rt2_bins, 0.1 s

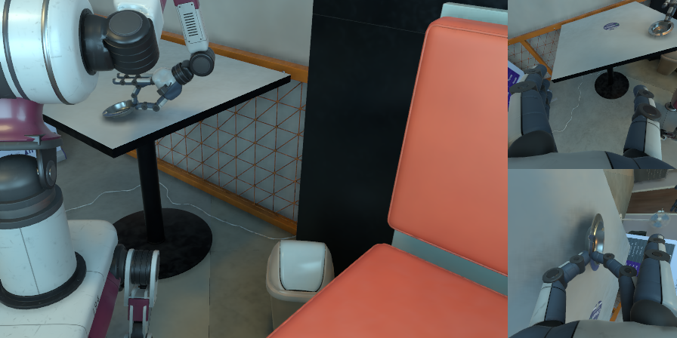R 508 -166 796, 5 83 -55, 3 55 84, 0, tips 0 -10 145, 23 87 142, 0 6 145, -23 87 142. L 496 454 942, 64 -66 -38, -76 -58 -28, 126, tips 0 76 145, 23 -74 147, 0 -74 147, -23 -74 147. Camera -817 -440 1334, 86 -5 -50, -5 -100 1

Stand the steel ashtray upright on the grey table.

0 128 127 125 123 128 128 255 128 128 128 128 128 128 128 128 128 128 128 128 128 128 128 128 128 128 0 128 128 128 128 128 128 128 128 128 128 128 128
